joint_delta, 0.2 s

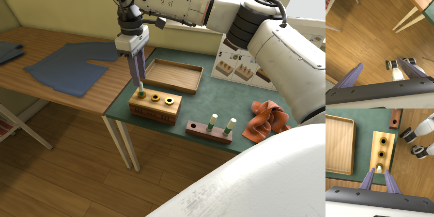R joints 98 28 -88 70 -85 98 1, 563 -185 968, 0 0 -100, -66 75 0, 38. L joints 107 64 -87 112 104 -104 50, 400 300 1013, 0 0 -100, 0 -100 0, 128. Torso joints 324. Base. Head -30 48. Camera 138 -39 1291, 58 -34 -74, -50 -87 0

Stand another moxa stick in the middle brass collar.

R515575511610516521538500 L500500500500500500501500 B500500500
